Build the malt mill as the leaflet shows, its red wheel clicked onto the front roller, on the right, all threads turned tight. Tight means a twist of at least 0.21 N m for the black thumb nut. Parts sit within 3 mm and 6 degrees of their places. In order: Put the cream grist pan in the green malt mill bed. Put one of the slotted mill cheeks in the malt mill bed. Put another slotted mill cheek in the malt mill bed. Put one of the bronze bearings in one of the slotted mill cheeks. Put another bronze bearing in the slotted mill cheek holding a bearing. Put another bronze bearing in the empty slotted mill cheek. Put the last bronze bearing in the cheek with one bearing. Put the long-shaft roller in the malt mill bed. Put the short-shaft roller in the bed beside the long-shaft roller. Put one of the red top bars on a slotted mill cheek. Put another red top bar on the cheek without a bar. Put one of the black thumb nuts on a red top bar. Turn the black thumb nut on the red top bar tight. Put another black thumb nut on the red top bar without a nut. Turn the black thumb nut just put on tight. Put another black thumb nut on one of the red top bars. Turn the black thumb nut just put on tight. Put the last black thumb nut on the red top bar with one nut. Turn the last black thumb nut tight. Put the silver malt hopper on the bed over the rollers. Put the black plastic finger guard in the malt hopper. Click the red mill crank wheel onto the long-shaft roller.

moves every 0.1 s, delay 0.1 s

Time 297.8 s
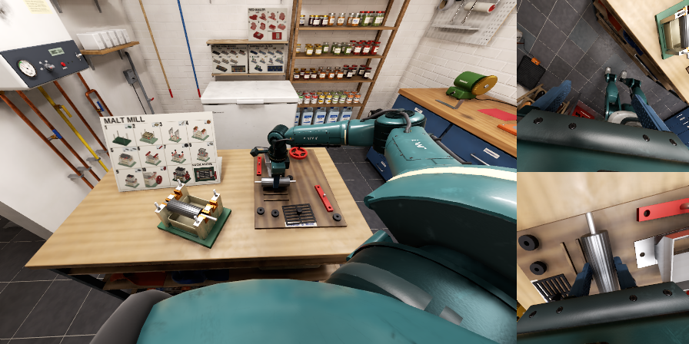C543 R518625377499600499498501600040e579547339 L408548257500600500586500552110e376518193 E468543

R458460482490505503500
R448465478488506504500
R445470475486507504500
R444472473484508504500e459497510
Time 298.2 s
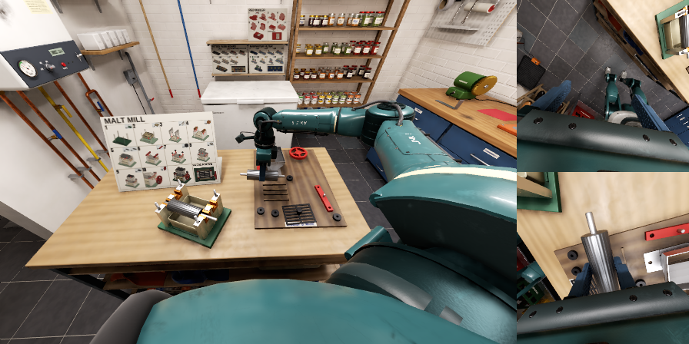C543 R502610370494599486505515599040e570544342 L408548257500600500586500552110e376518193 E468543

R445472474484508504500e458497508
R445473474484507503500e457500505
R445473474483507503500e457501502
R444473474483507502500e453502499
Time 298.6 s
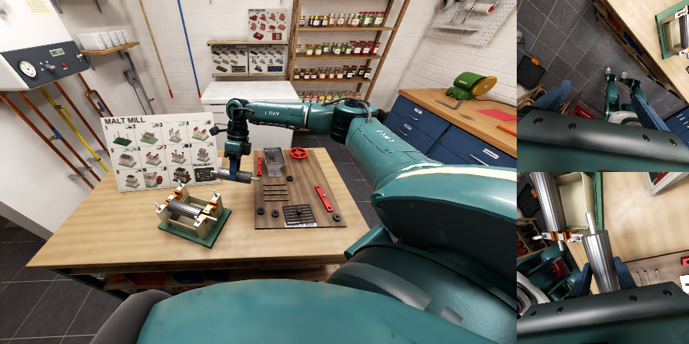C542 R478600359486592463514539591040e553544345 L408549257500600500586500552110e376519193 E468543

R445475474484507502500e454502496
R449490475486505501500e454507492
R456506479488504501500e456511490
R472520486490504501500e472517490
